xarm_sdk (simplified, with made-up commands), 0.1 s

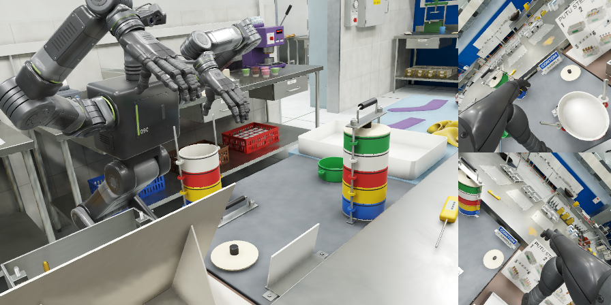R 551 -323 397, 0 0 -100, 100 0 0, 96, tips 15 -36 106, 21 130 107, 4 130 108, -13 130 105, -31 124 85. L 455 -43 274, -1 1 -100, -98 20 1, 96, tips 15 26 115, 21 -123 113, 4 -121 116, -13 -120 113, -28 -116 93. Base. Camera 1108 -821 542, -59 73 -34, 79 61 -9
right.set_servo_cartesian([550.6, -323.0, 397.4, 179.9, 0.0, 90.0])
right.set_gripper_position(850)
right.move_thumb(15.1, -36.0, 106.1)
right.move_index(21.0, 129.7, 107.2)
right.move_middle(3.8, 130.1, 108.1)
right.move_ring(-12.7, 130.4, 104.7)
right.move_little(-30.6, 124.0, 84.8)
left.set_servo_cartesian([455.1, -42.7, 273.7, 179.6, 0.4, -101.5])
left.set_gripper_position(850)
left.move_thumb(14.6, 25.8, 115.0)
left.move_index(21.4, -123.1, 112.8)
left.move_middle(4.1, -120.7, 116.4)
left.move_ring(-13.0, -120.1, 113.0)
left.move_little(-28.4, -116.2, 92.7)
base.move(0.0, 0.0, 0.0)

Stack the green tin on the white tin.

right.set_servo_cartesian([550.5, -323.3, 397.3, 179.9, -0.1, 90.0])
right.move_index(21.0, 129.7, 107.1)
right.move_middle(3.8, 130.2, 108.6)
right.move_ring(-12.6, 130.5, 104.6)
right.move_little(-31.0, 125.5, 83.5)
left.set_servo_cartesian([483.9, 3.6, 249.8, 179.9, 0.3, -102.3])
left.move_thumb(14.3, 25.9, 114.8)
left.move_index(21.4, -120.3, 114.8)
left.move_middle(4.1, -120.6, 116.4)
left.move_ring(-12.9, -119.6, 113.5)
left.move_little(-28.4, -116.8, 92.1)
base.move(0.0, 0.1, 0.0)
